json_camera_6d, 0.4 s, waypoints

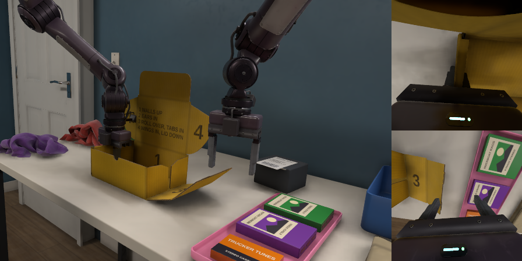R 82 80 688, -6 98 20, 92 13 -37, 85. L -263 114 975, -6 98 20, 78 17 -60, 9. Base. Camera 330, 6 -98 -19
{"right": {"position": [0.082, 0.080, 0.688], "rotation": [0.392, -0.158, 0.906, 0.918, 0.134, -0.374], "gripper": 0.085}, "left": {"position": [-0.263, 0.114, 0.975], "rotation": [0.622, -0.124, 0.773, 0.781, 0.170, -0.601], "gripper": 0.009}, "base": [0.000, 0.000, 0.000]}

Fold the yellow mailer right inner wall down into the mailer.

{"right": {"position": [0.097, 0.133, 0.686], "rotation": [0.617, -0.118, 0.778, 0.785, 0.171, -0.596], "gripper": 0.085}, "left": {"position": [-0.265, 0.125, 0.976], "rotation": [0.621, -0.116, 0.775, 0.781, 0.165, -0.602], "gripper": 0.008}, "base": [0.000, 0.000, 0.000]}
